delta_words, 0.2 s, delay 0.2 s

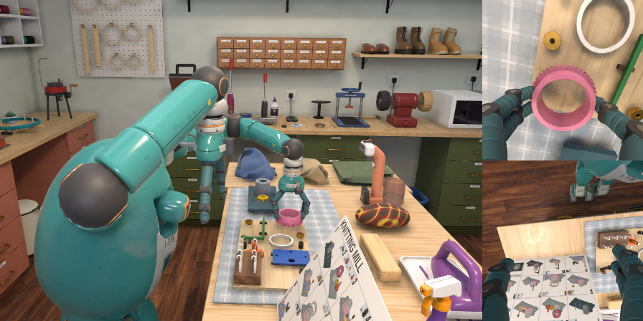R -59 322 741, 0 100 0, 9 0 100, 126, tips 0 -75 146, 12 74 147, -12 74 147. L 175 588 1236, 0 100 0, -99 0 -13, 73, tips 0 47 145, 12 -43 147, -12 -43 147. Base. Camera 1540, 0 30 95, 100 -1 0

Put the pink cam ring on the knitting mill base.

R away 1 L left 22 up 38 away 77 tipaway 0 close 16t500480498i500516498m500515498 B500500500
